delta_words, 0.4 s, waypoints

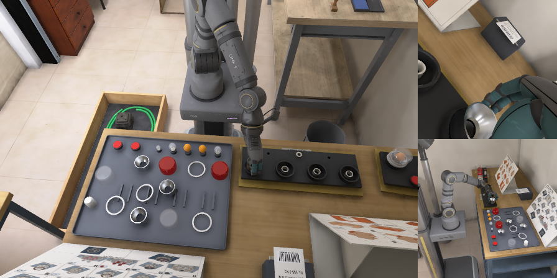R 122 786 422, 0 100 0, 3 0 -100, 42, tips 13 9 104, 20 64 105, 6 63 105. Base. Camera 1735, -2 83 55, 100 3 0

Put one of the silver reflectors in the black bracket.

R right 1 down 13 close 15t502512499i499493499m500495499 B500500500
